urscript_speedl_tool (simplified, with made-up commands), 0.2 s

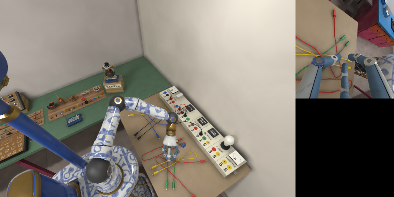R 40 936 301, -10 72 -69, -95 -29 -15, 21, tips 0 -19 147, 16 9 146, -16 9 146. Base. Camera 1052, -8 76 64, 99 10 0

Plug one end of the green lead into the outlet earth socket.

speedl(in_tool([0.000, 0.028, 0.190, -0.02, 0.19, -0.44]), a=5)
rq_move(218)
set_thumb([0.000, 0.000, 0.000])
set_index([0.000, 0.000, 0.000])
set_middle([0.000, 0.000, 0.000])
set_base([0.000, 0.000, 0.00])
